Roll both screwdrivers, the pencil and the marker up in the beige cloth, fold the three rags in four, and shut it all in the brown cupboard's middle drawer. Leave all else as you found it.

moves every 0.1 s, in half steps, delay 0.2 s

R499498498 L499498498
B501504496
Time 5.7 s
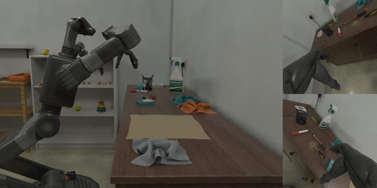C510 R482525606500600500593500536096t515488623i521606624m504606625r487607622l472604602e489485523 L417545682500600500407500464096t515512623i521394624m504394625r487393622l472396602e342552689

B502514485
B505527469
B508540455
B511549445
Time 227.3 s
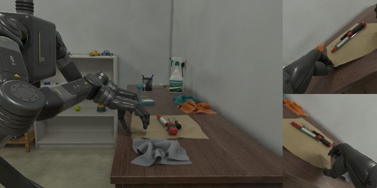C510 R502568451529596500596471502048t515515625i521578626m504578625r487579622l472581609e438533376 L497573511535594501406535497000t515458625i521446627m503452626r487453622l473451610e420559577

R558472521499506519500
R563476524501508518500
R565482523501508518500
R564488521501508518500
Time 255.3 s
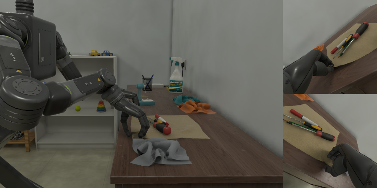C510 R499575447503600500600497503026t515527624i521567625m504567625r487568622l473571609e439531375 L497573511535594501406535497000t515458625i521446627m503452626r487453622l473451610e420559577

Rt500504500
Rt500505500i500496500m500496500r500494500l500495500
Ri500496500m500496500r500494500l500495500
Rt500505500i500496500m500496500r500494500l500495500
Rt500505500i500496500m500496500r500494500l500494500
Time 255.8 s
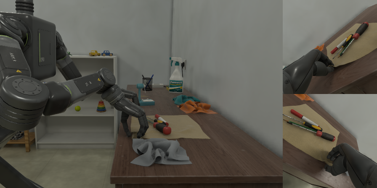C510 R499575447503600500600497503019t515529625i521563625m504563625r487561622l473564609e439531375 L497573511535594501406535497000t515458625i521446627m503452626r487453622l473451610e420559577

Rt500506500i500496500m500496500r500494500l500494500
Rt500506499i500496500m500496500r500494500l500494500
Rt500507499i500496500m500496500r500494499l500494500
Rt500506499i500495500m500496500r500494499l500494500
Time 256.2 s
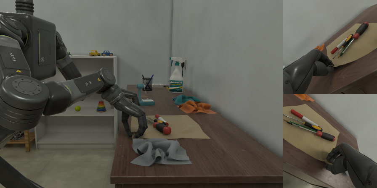C510 R499575447503600500600497503008t515534625i521557625m504557625r487552622l472556610e439531375 L497573511535594501406535497000t515458625i521446627m503452626r487453622l473451610e420559577

Rt500505500i500495500m500495500l500494500
Rt500504500i500495500m500495500
Rt500505500i500495499m500495500
R500504500t500506500i500494499m500495500
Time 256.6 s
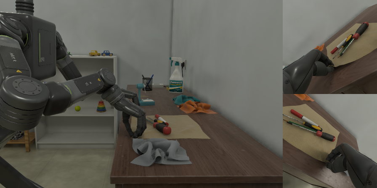C510 R499575448503600500600497503000t515538625i521552626m504552626r487547621l472550610e439531375 L497573511535594501406535497000t515458625i521446627m503452626r487453622l473451610e420559577

Rt500507500m500494500
Rt501508498i499496499m500497499
R499504498t501514495i499493497m500496497
Rt502517494i499491497m501495497
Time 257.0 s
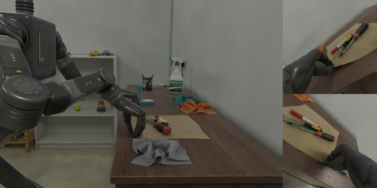C510 R499575448503600500600497503000t514538626i522551626m504550627r487547621l472549610e439531375 L497573511535594501406535497000t515458625i521446627m503452626r487453622l473451610e420559577

hold
hold
hold
R500504500i498492497
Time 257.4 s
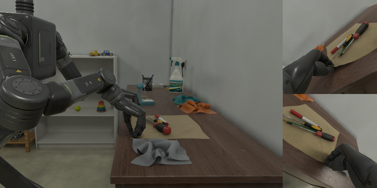C510 R499575447503600500600497503000t515539626i522550626m504550626r487547621l472549610e439531375 L497573511535594501406535497000t515458625i521446627m503452626r487453622l473451610e420559577

hold
hold
R502504499
hold
R502502499
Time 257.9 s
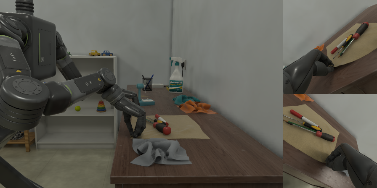C510 R499575447503600500600497503000t514539626i521550625m504550626r487547621l472549610e439531375 L497573511535594501406535497000t515458625i521446627m503452626r487453622l473451610e420559577

hold
R502504499
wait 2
R502502499
hold
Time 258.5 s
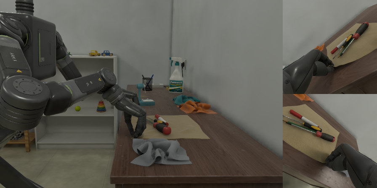C510 R500575447503600500600497503000t514539626i521550625m504550626r487547621l472549610e439531375 L497573511535594501406535497000t515458625i521446627m503452626r487453622l473451610e420559577

R502504499
hold
hold
hold
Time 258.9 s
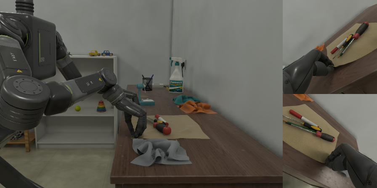C510 R500575447503600500600497503000t514539626i521550625m504550626r487547621l472549610e439531375 L497573511535594501406535497000t515458625i521446627m503452626r487453622l473451610e420559577

hold
hold
R498502501
hold
hold
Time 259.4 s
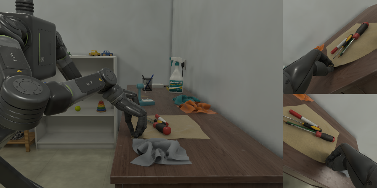C510 R500575447503600500600497503000t514539626i521550625m504550626r487547621l472549610e439531375 L497573511535594501406535497000t515458625i521446627m503452626r487453622l473451610e420559577

Rt502519493i499491496m500494497
Rt503525490i499488495m500493496
Ri498487495m500492496
hold
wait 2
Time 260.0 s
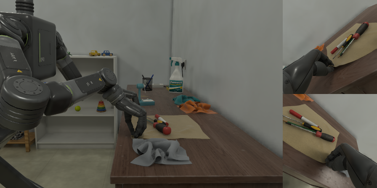C510 R500575448503600500600497503000t513540625i520548625m503550626r487547621l472549610e439531375 L497573511535594501406535497000t515458625i521446627m503452626r487453622l473451610e420559577

hold
L502498499
R502500499 L504496501501500502500
R502496499 L508490500499500504500
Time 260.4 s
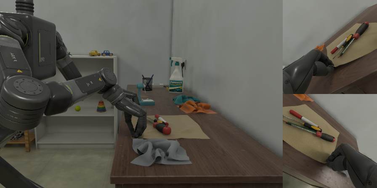C510 R500575448503600500600497503000t512540625i519548625m503550626r487547621l472549610e439531375 L498573511535594501406535497000t515458625i521446627m503452626r487453622l473451610e420559577

R504492499 L511486501500500508500
R504488501 L515482502500500508500e529488494
R507484502 L517480501501500510500e531486493
R507482502499500498500 L517480501501500510500e531486491
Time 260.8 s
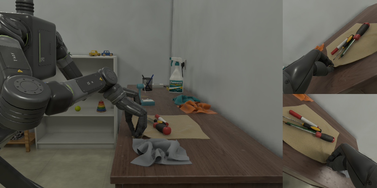C510 R501574447503600500600497503000t512540625i519548625m503549626r487547621l472549610e440530375 L499571511531595501405531497000t515458625i521446627m503452626r487453622l473451610e424558576

R507482502 L516478499501500510500
R507484502 L517478501501500510500
R507484502 L519478501498500509500
R509486502 L520480503498500509500
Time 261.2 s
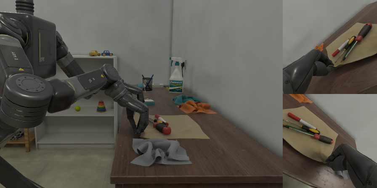C510 R503571448504600500600496503000t512540625i519548625m503549626r487547621l472549610e441529376 L503567511524597501403524497000t515458625i521446627m503452626r487453622l473451610e430555574

R509486502 L519482501498500509500
R511486503 L520480503501500510500
R511486503 L519482501501500510500
R513484502 L519480501500500508500
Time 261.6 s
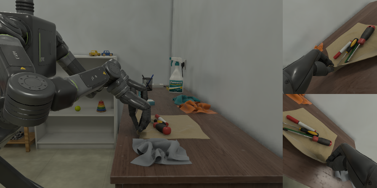C510 R505568448504600500600496503000t512540625i519548625m503549626r487547621l472549610e442529376 L507564512517599501401517497000t515458625i521446627m503452626r487453622l473451610e435553572

R513484501 L519480501498500509500
R513484502 L520482503498500509500
R511484503 L520482503500500508500
R513482502 L521482502500500508500
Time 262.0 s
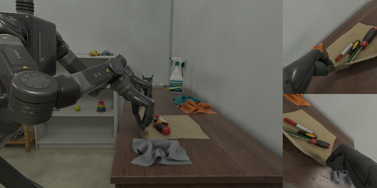C510 R507566448504600500600496503000t512540625i519548625m503549626r487547621l472549610e444528377 L510561512511599500401511497000t515458625i521446627m503452626r487453622l473451610e440550570

R515482502 L519480501500500508500
R513484502 L517484501500500508500
R511486503 L515484500500500506500
R507488502 L511488501
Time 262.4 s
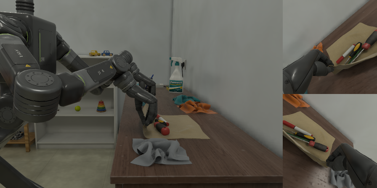C510 R511563448504600500600496503000t512540625i519548625m503549626r487547621l472549610e446527379 L515558512505600501400505497000t515458625i521446627m503452626r487453622l473451610e445547567

R504492501 L507492502499500502500
hold
hold
hold
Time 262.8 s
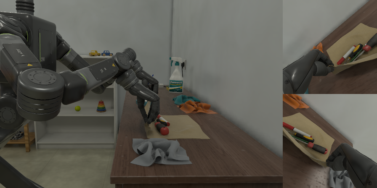C510 R512562448504600500600496503000t512540625i519548625m503549626r487547621l472549610e447527379 L516557512503600500400503497000t515458625i521446627m503452626r487453622l473451610e446546566

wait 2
L499496502
R501496502 L501496502
R502496501 L502494501
R505494503 L504492501501498502500
R505494503 L506490500
R507492502501502502500 L509488502
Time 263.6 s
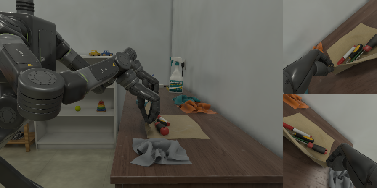C510 R512562449504600500600496503000t512540625i519548625m503549626r487547621l472549610e447526379 L516556512503600500400503497000t515458625i521446627m503452626r487453622l473451610e447546566

R507492502 L509488502
R507492502 L509488502499500502500
R507494504 L508490500
R507494502 L509490502
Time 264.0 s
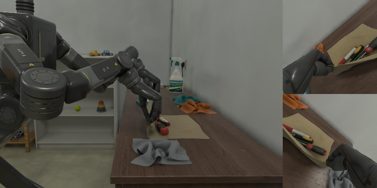C510 R514561449503600500600497502000t512540625i519548625m503549626r487547621l472549610e448526380 L518554512502600500400502496000t515458625i521446627m503452626r487453622l473451610e449544565

R505494503 L509490502
R505494503 L507490502501500502500
R503494503501500502500 L504492501
R502496501
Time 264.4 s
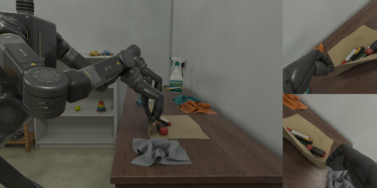C510 R515560449503600500600497502000t512540625i519548625m503549626r487547621l472549610e449526381 L520553512501600500400501496000t515458625i521446627m503452626r487453622l473451610e450543564

hold
hold
hold
hold
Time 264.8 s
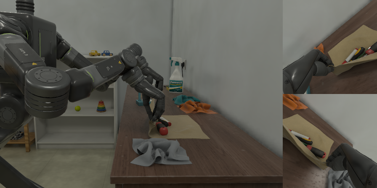C510 R516560449502600501600498502000t512540625i519548625m503549626r487547621l472549610e450526382 L521552512500600500400500496000t515458625i521446627m503452626r487453622l473451610e451542563

hold
R501498502 L501498502
R502498501498500501500 L504500501
R509496502499498502500 L509502502
R515496500 L513506502501500502500
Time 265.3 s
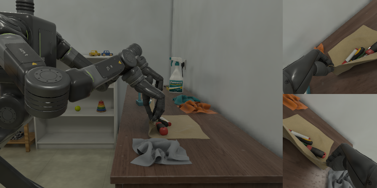C510 R516560449502600500600498502000t512540625i519548625m503549626r487547621l472549610e450526382 L521553512500600500400500496000t515458625i521446627m503452626r487453622l473451610e451542563

R521494500501500504500 L517508501499500504500
R521494502499500504500 L521508500
R523494502499500504500 L521508500499502502500
R523496502499500504500 L521510502501500502500
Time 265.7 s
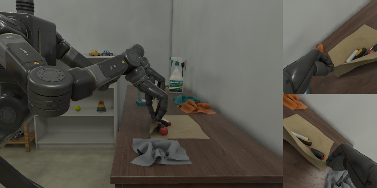C510 R519559449499600500600501503000t512540625i519548625m503549626r487547621l472549610e452525384 L524554512498600500400498496000t515458625i521446627m503452626r487453622l473451610e452541562

R523496500499500504500 L520510503499500502500
R523498500 L520512503499500504500
R523502500499500504500 L520512503
R523504500499500504500 L517512501501500504500
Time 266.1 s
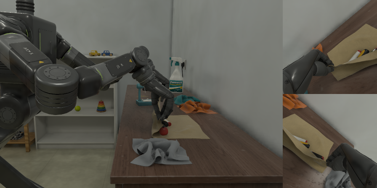C510 R524559449496600500600504503000t512540625i519548625m503549626r487547621l472549610e455524386 L528556512496600500400496497000t515458625i521446627m503452626r487453622l473451610e454540561

R521506500500500506500e514492513 L515514502499500504500
R521508500 L515516500499500504500
R521510500499500504500 L515516502499500504500
R519512501499500504500 L513516502500500506500
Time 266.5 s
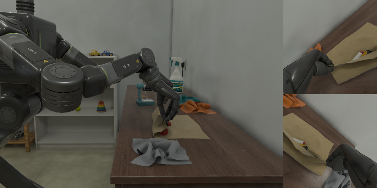C510 R529561449492600499600508503000t512540625i519548625m503549626r487547621l472549610e457523389 L532560512492600499400492497000t515458625i521446627m503452626r487453622l473451610e455539559

R519512501500500506500 L513516502500500506500
R519512501 L513518501
R519512501499500504500 L511518501501500504500
R516514499500500506500 L509518502500500506500
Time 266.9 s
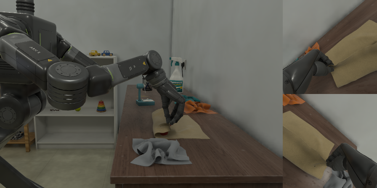C510 R533564449488599499599512503000t512541625i519548625m503549626r487547621l472549610e459523392 L535564512488599499401488497000t515458625i521446627m503452626r487453622l473451610e456538557

R515516500500500506500 L509516502500500506500
R513518501500500506500t505524491 L509518502500500506500
R511520501499500504500 L506520500500500506500
R510520499500500506500 L504520501500500506500
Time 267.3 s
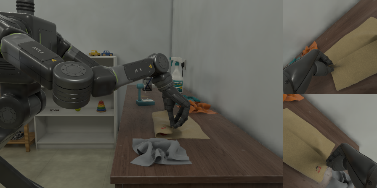C510 R536567449484599499599516503000t512541625i519548625m503549626r487547621l472549610e461523395 L537568512484599500401484497000t515458625i521446627m503452626r487453622l473451610e457537555

R508518500 L502516501499500504500
R509516502499500504500 L502514501499500504500
R504510501 L501510502
R502506501501500502500 L501506502
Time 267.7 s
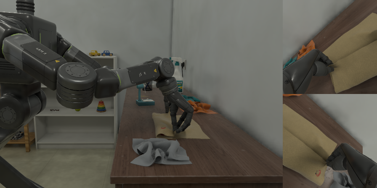C510 R538571449481598499598519503000t512541625i519548625m503550626r487547621l472549610e462524398 L538571512480598499402480497000t515458625i521446627m503452626r487453622l473451610e458536553

hold
hold
hold
hold
